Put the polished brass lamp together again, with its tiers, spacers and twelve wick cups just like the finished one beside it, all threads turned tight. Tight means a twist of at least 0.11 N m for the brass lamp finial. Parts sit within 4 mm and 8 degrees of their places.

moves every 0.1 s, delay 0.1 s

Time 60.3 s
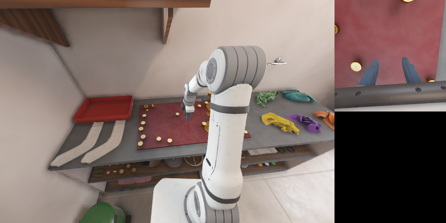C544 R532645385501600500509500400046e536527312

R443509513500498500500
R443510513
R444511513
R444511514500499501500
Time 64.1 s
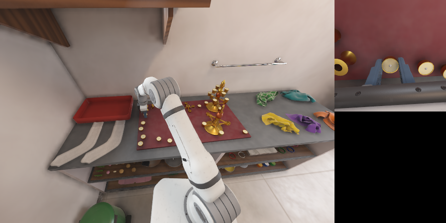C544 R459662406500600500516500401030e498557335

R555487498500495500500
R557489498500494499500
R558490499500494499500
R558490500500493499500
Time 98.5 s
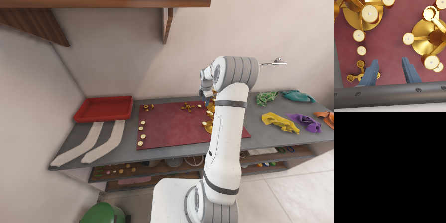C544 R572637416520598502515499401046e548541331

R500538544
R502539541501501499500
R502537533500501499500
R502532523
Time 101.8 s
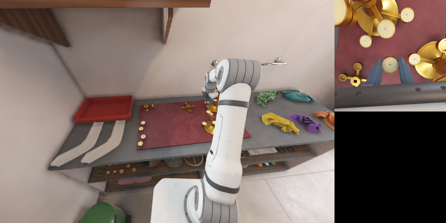C544 R582637413519598510545500411030e552539328

R536487459500493500500
R533493459500494500500
R524501467499496500500
R516506477
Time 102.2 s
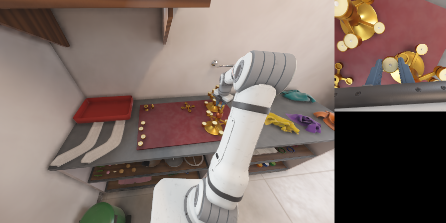C544 R596633397517598512554501416030e556531315

R507506489
hold
hold
hold
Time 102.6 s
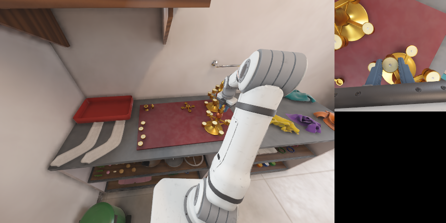C544 R599634393517598511554500416030e558529312

hold
R500505500
R500510500
R500512501
R500509500
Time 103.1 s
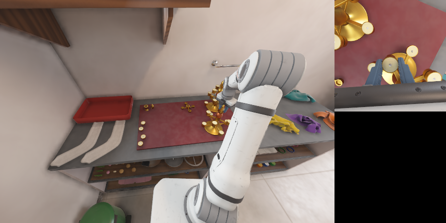C544 R599637393517598511554500416030e558530314

R500505500
R500503500
hold
hold
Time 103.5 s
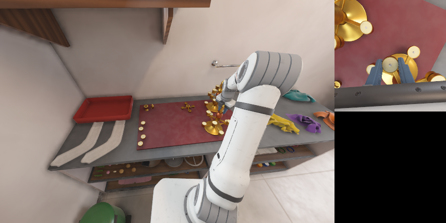C544 R599639393517598511554500416030e559531315

R500501500500499500513
hold
hold
hold
hold
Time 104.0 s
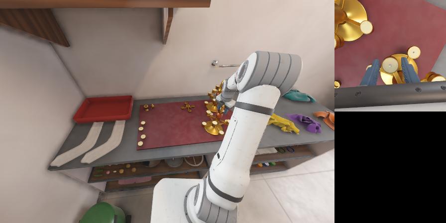C544 R599639393517598511555500416043e559531315

hold
R500494500
R499484500
R494477505500499501500
R485477512499497502500
R474485522497495504505
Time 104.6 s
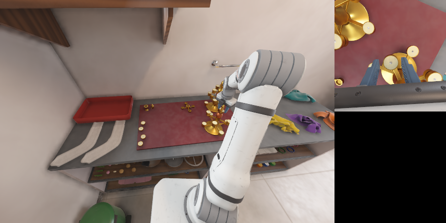C544 R598634393517598511555500417043e558529313

R462496531496492505500
R456507537496490505500
R454515539497489503500
R455521538498488502500
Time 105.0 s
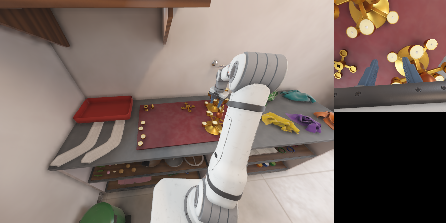C544 R582632407509599507565500424048e553535323

R456525536499488502500
R457528535499488502500
R458530534499489502500
R459532533498491503500
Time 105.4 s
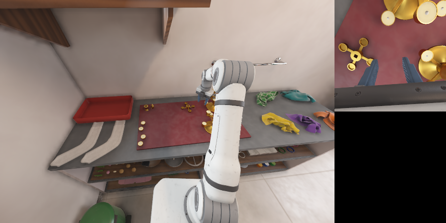C544 R565642421506600506576499435048e547546336

R460533532496493504500
R466531527496494503500
R474528520496495503500
R485519510498497502500
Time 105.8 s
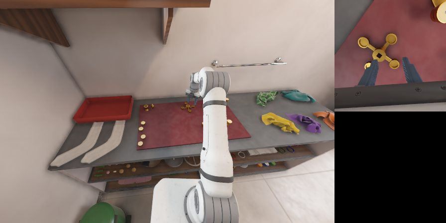C544 R551654432502600502582499443048e543557346

R494509504
hold
hold
hold
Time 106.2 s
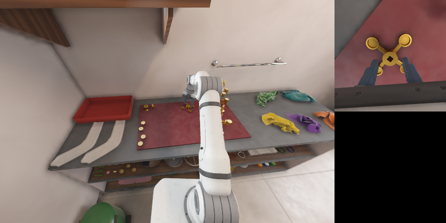C544 R547659435500600500583500445048e542563350

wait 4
R501499500
hold
hold
hold
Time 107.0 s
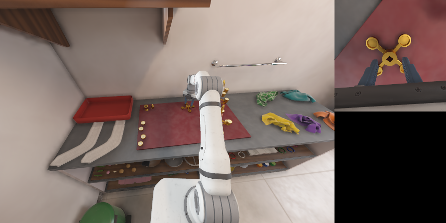C544 R547659435500600500583500445048e542563350

R499511500
R499520500
R499523500
R499515500
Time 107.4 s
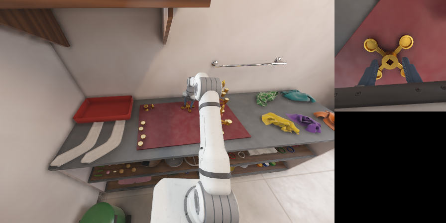C544 R547664435500600500583500445048e542565351

hold
R500502500
hold
R500500500500500500460
R500499500500500500460
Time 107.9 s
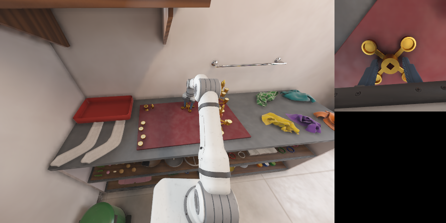C544 R547667435500600500583500445048e542567352

R500499500500500500460
R500499500500500500460
R500500500500500500466
hold
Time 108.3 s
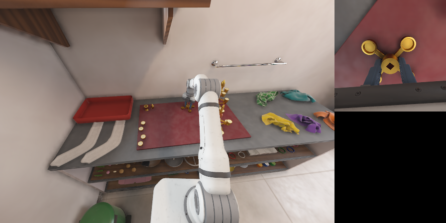C544 R547667435500600500583500445034e542567352

R500494499
R501485499
R505471494500501500500
R511460486
R517454478500501500500
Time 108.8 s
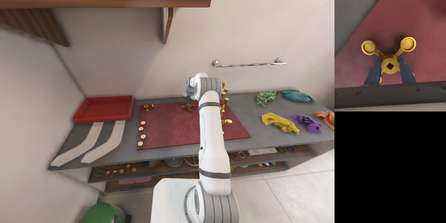C544 R548660434500600500583500444034e543560348

R521453474500501500500
R522454472500502500500
R523455473
R522453474500502500500
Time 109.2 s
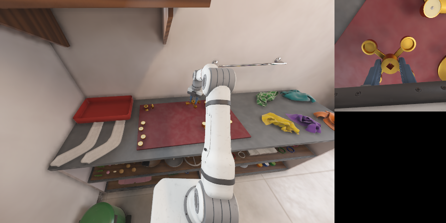C544 R556642423500600500582500443034e546546336

R522453476499502500500
R522453475499502500500
R523454475500502500500
R524456473500502500500
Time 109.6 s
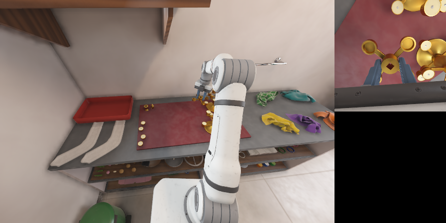C544 R565624413500600500581500441034e549536324

R526459470
R528464467500501500500
R530469463500501500500
R531477460
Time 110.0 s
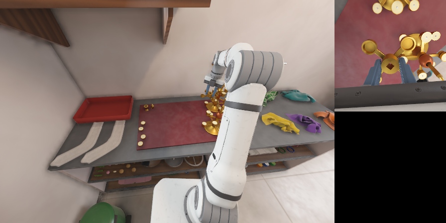C544 R574610403500600500580500439034e551530315

R531486459
R527495464
R520502474
R512505485
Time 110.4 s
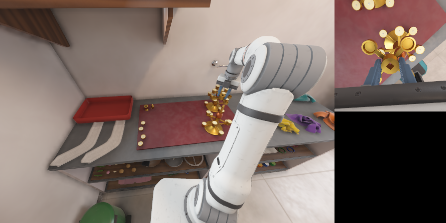C544 R587604386500600500579501439034e553523302

hold
R501500498
hold
hold
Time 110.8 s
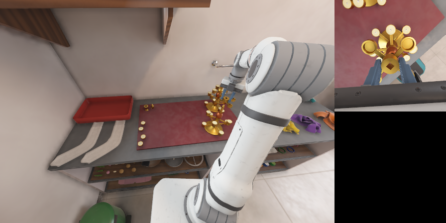C544 R589605383500600500579500439034e554523301

R498500496500501500500
R496501491
R495502487
R495502488
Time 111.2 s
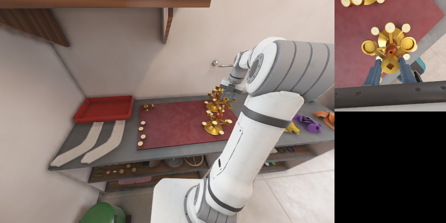C544 R588606381500600500579500438034e553522298

R497505492
R499508497
R500512499
R500515499
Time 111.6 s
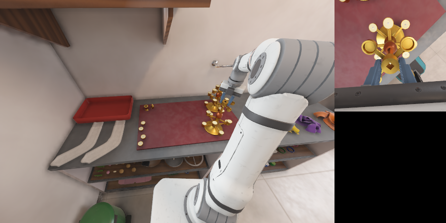C544 R587609379500600500579500438034e552521297

R500521499
R500527500
R500530500
R500529500
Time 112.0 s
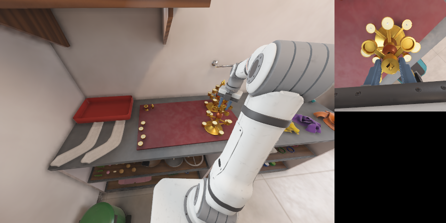C544 R587620379500600500579500438034e554523301

R499520500
R500510500
R500502500
hold
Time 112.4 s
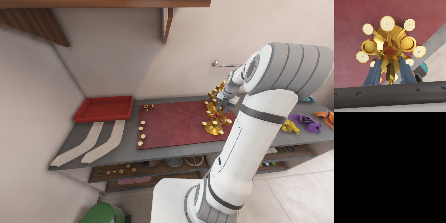C544 R587626379500600500579500438034e555524303

hold
R500501500500500500511
hold
hold
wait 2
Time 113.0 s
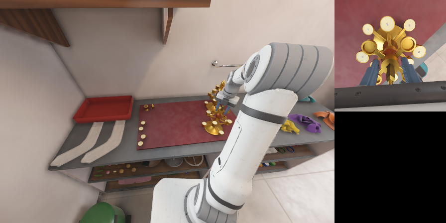C544 R587626379500600500579500438045e555524303

hold
R500494499
R500485499
R495479496
R487481491
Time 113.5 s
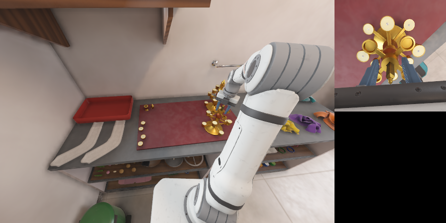C544 R587622378500600500579500438045e554523301

R474489485500501500505
R460498481
R450507483
R445513489500501500500
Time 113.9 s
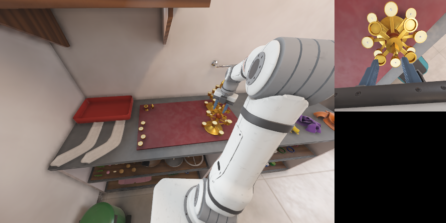C544 R578619374500600500578500437049e549520295

R444516499501501500500
R444517508501501500500
R445516516501501499500
R447516521501501499500
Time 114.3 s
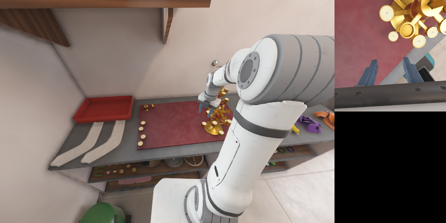C544 R556624372501600501577500437050e543519293

R449516525502500499500
R450516528
R450515531502500500500
R451515532502500499500
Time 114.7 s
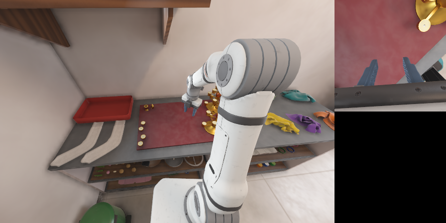C544 R535631382503600503577499436050e536522302

R452514532
R452514532
R452513533501500500500
R451513533
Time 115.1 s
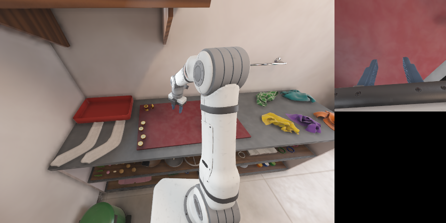C544 R516637394504600504577499436050e528529315

R451513532
R451513532500499501500
R451512531
R450512530500499501500
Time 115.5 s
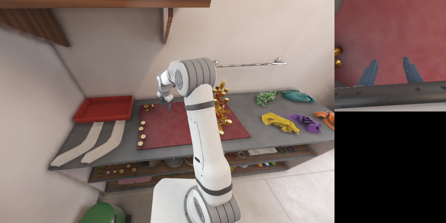C544 R496642407505600504577499436050e518539327

R450513529499499501500
R449513528499498502500
R449513527498499502500
R449514526498499503500
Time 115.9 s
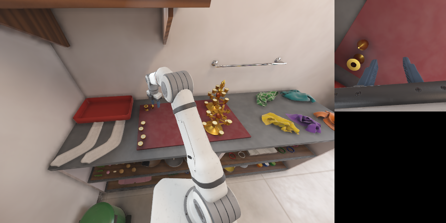C544 R473648421503600503578499438050e504559340

R456515523
R466515518499499502500
R479510510
R491505505500499501500
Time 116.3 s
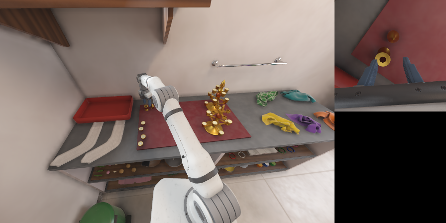C544 R457653429501600500579499439050e496578347

hold
hold
hold
R499510500
